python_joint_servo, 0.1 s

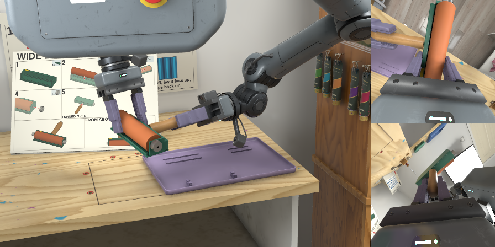R joints 52 45 -94 88 -48 63 35, 294 -83 1019, -54 84 -3, -76 -47 44, 25. L joints 89 22 -112 122 -59 0 -140, 268 23 1027, -24 -19 -95, -54 84 -3, 52. Torso joints 649. Base. Camera -947 -81 1444, 94 -1 -33, -3 -100 -4
right.servo_j([0.913, 0.781, -1.636, 1.536, -0.831, 1.101, 0.608])
right.gripper.move(0.025)
left.servo_j([1.554, 0.377, -1.950, 2.132, -1.024, 0.000, -2.443])
left.gripper.move(0.052)
torso.move(0.649)
base.move(0.000, 0.000, 0.000)

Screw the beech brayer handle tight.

right.servo_j([0.846, 0.767, -1.517, 1.513, -0.978, 1.062, 1.039])
right.gripper.move(0.018)
left.servo_j([1.580, 0.315, -1.949, 2.160, -1.076, -0.064, -2.344])
left.gripper.move(0.012)
